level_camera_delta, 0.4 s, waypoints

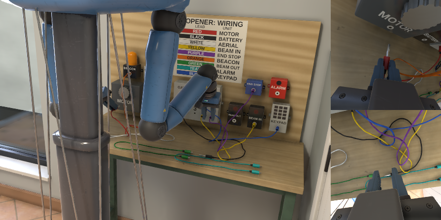R 202 513 1372, 14 92 37, 94 0 -34, 27. L -249 592 1672, 59 74 34, 81 -50 -32, 13. Base. Camera 699, 1 34 94, 100 -3 0

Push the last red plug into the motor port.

R500500500 L520517531501498500487 B500500500
